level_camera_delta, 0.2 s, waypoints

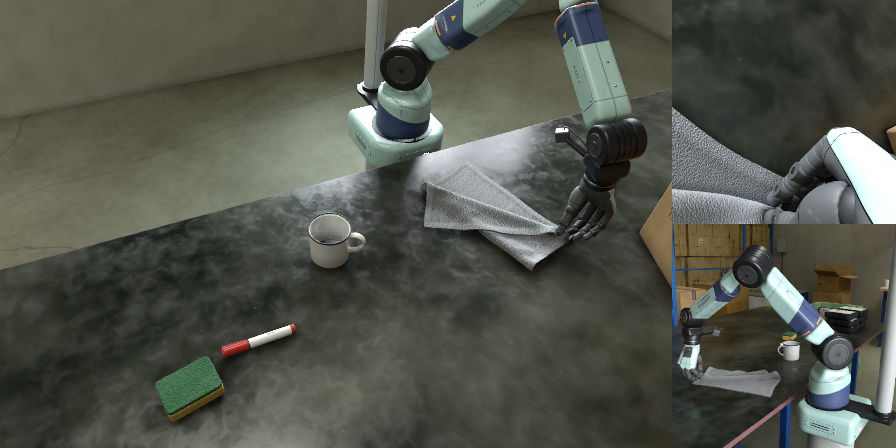R 488 774 736, -40 87 -28, 71 49 50, 0, tips 15 36 125, 21 50 126, 4 51 125, -13 52 122, -29 54 110. Camera 803, 0 72 70, 100 0 0

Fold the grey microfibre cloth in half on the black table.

R499499499510500486530t499487499i500520500m500518501r501514499l501515499
